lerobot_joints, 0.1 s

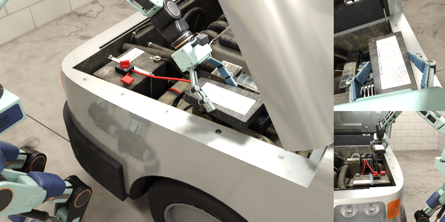R joints 24 45 -22 90 124 -29 101, 450 -553 134, -2 -75 -66, -100 2 1, 119. Torso joints 314. Camera -238 -823 738, 61 41 -68, 57 -82 2
{"j1.pos": 23.8, "j2.pos": 44.6, "j3.pos": -21.7, "j4.pos": 90.3, "j5.pos": 124.2, "j6.pos": -28.9, "j7.pos": 101.2, "grip.pos": 86, "t1.pos": 313.7}

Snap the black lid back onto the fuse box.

{"j1.pos": 27.5, "j2.pos": 49.5, "j3.pos": -14.6, "j4.pos": 77.4, "j5.pos": 130.1, "j6.pos": -36.3, "j7.pos": 93.2, "grip.pos": 76, "t1.pos": 313.7}
